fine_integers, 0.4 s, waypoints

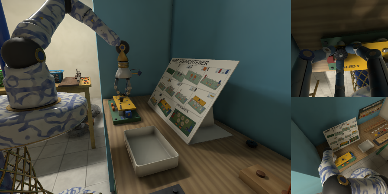R 424 194 65, 1 0 -100, -60 -80 -1, 24, tips 0 -18 146, 20 11 146, -17 11 146. Base. Camera 285 -586 280, 31 90 -29, 95 -32 1
42368,19448,6483,-29772,9897,-80,2434,0,-1763,14595,1958,1122,14641,-1699,1114,14565,0,0,0

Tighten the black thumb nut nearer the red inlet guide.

42339,19406,6516,-28705,12672,-77,2876,0,-1994,14632,2162,1243,14685,-1970,1242,14611,-4,43,-2
